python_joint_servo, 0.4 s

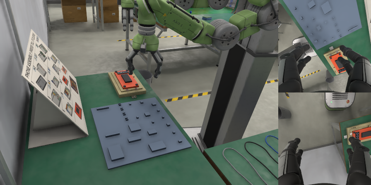R joints 6 -23 96 44 108 162 12, 471 -241 213, 0 0 -100, 0 100 0, 126, tips 18 -74 147, 18 74 147, -18 74 147, -18 -74 147. L joints 4 -30 82 66 106 165 -94, 437 216 163, 0 -1 -100, 96 -28 0, 80, tips 19 48 147, 18 -48 147, -18 -48 147, -18 48 147. Torso joints 745. Camera 558 938 537, -12 -83 -54, -99 12 5
right.servo_j([0.111, -0.405, 1.683, 0.771, 1.886, 2.819, 0.204])
right.gripper.move(0.126)
right.move_thumb(0.018, -0.074, 0.147)
right.move_index(0.018, 0.074, 0.147)
right.move_middle(-0.018, 0.074, 0.147)
right.move_ring(-0.018, -0.074, 0.147)
left.servo_j([0.061, -0.521, 1.426, 1.154, 1.853, 2.871, -1.641])
left.gripper.move(0.080)
left.move_thumb(0.019, 0.048, 0.147)
left.move_index(0.018, -0.048, 0.147)
left.move_middle(-0.018, -0.048, 0.147)
left.move_ring(-0.018, 0.048, 0.147)
torso.move(0.745)

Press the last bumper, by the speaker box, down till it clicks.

right.servo_j([0.110, -0.405, 1.683, 0.772, 1.886, 2.819, 0.204])
left.servo_j([0.070, -0.534, 1.441, 1.156, 1.844, 2.862, -1.649])
left.move_index(0.018, -0.049, 0.147)
